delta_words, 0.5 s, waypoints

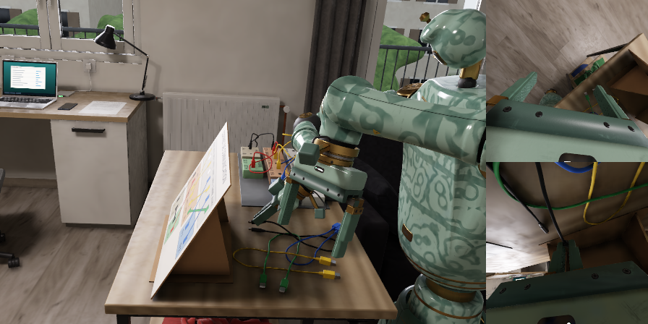R 70 518 951, -65 75 11, -18 -1 -98, 9. L 128 345 595, -19 97 -16, -62 1 79, 110. Base. Camera 582, 2 36 93, 100 -6 0

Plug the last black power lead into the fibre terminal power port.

R right 6 up 67 away 4 tipnear 4 cw 14 tipright 14 close 9 L right 0 B500500500
